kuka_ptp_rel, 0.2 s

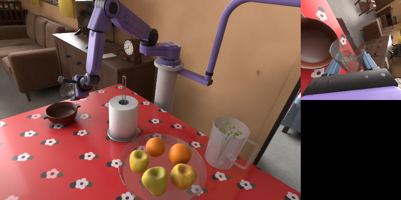R joints 26 -34 58 109 -77 55 -87, 475 -181 104, 5 -79 -60, -28 -59 75, 60. Camera 792 610 560, -64 -58 -51, -71 70 9

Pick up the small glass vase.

PTP_REL {A1 -2.44, A2 2.80, A3 1.49, A4 -3.18, A5 4.16, A6 3.05, A7 -9.34}
GRIP(44.0)
